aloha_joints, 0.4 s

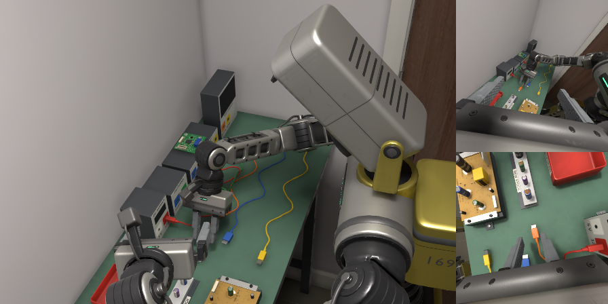R joints 41 32 -48 104 66 -87 -30, 429 -78 66, 3 41 -91, 99 -13 -2, 34. L joints 47 56 -6 114 -58 85 -21, 379 186 400, 15 -89 -43, -98 -20 8, 110. Torso joints 466. Base. Camera 102 704 1071, 23 -72 -66, -97 -26 -6
[0.822, 0.971, -0.098, 1.982, -1.020, 1.485, -0.375, 1.00, 0.722, 0.561, -0.835, 1.812, 1.153, -1.518, -0.530, 0.31, 0.466, 0.000, 0.000, 0.000]

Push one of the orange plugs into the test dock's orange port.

[0.822, 0.971, -0.098, 1.983, -1.020, 1.485, -0.374, 1.00, 0.668, 0.529, -0.878, 1.724, 1.082, -1.412, -0.604, 0.25, 0.466, 0.000, 0.000, 0.000]
